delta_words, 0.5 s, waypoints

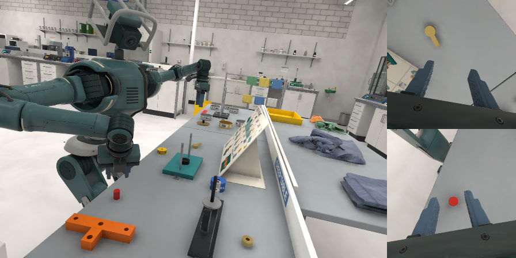R -197 358 640, -17 87 47, 93 -1 36, 42. L 57 216 1254, 0 100 -1, -25 1 97, 56. Base. Camera 448, 3 28 96, 99 -11 0

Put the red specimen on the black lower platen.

R left 1 down 65 near 1 tipaway 0 L right 0 tipaway 0 B500500500
